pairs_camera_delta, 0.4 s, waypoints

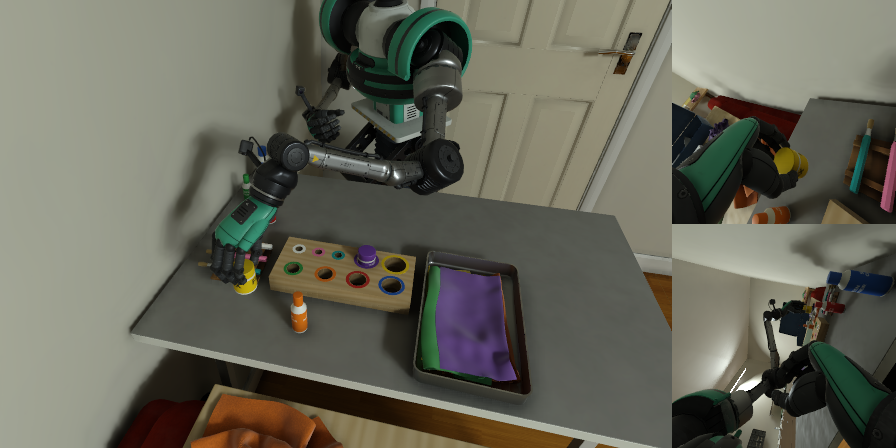R 1 -293 1130, 70 -5 -71, -54 61 -57, 18, tips 15 30 125, 21 63 125, 4 63 125, -13 63 121, -28 66 110. L -167 73 738, -1 79 61, 74 -40 53, 34, tips 15 -23 124, 21 -72 125, 4 -73 125, -13 -67 122, -28 -69 110. Base. Camera 630, 1 -79 -61

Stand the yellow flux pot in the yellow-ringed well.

R: position x=+0 y=+0 z=+0 thumb thumb_x=+0 thumb_y=+0 thumb_z=+0 index index_x=+0 index_y=+0 index_z=+0 middle middle_x=+0 middle_y=+0 middle_z=+0 ring ring_x=+0 ring_y=-1 ring_z=+0 little little_x=+0 little_y=-1 little_z=+0 | L: position x=+150 y=-19 z=+16 rotation rx=+0.2 ry=+4.2 rz=+2.6 grip=-14 thumb thumb_x=+1 thumb_y=-15 thumb_z=-3 index index_x=-1 index_y=+9 index_z=-2 middle middle_x=+0 middle_y=+6 middle_z=-1 ring ring_x=+0 ring_y=-1 ring_z=+0 little little_x=+0 little_y=+0 little_z=+0 | base forward=+0 left=+0 turn_left=+0.0
